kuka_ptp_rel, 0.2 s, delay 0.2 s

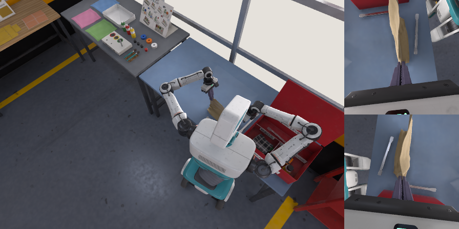R joints 116 27 -108 115 -72 60 6, 383 -13 145, 6 25 -97, 97 -23 0, 2. L joints 90 58 -80 101 105 -92 -59, 444 244 145, -6 -25 -97, -97 23 0, 2. Torso joints 339. Base. Camera -399 -61 1489, 37 32 -87, 54 -84 -8

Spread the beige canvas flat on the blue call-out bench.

R: PTP_REL {A1 -1.87, A2 0.03, A3 -0.96, A4 -2.49, A5 -0.83, A6 -0.51, A7 -2.51}
R: GRIP(0.4)
L: PTP_REL {A1 -1.15, A2 -2.30, A3 -0.40, A4 -3.44, A5 -1.15, A6 0.91, A7 -1.52}
L: GRIP(0.0)
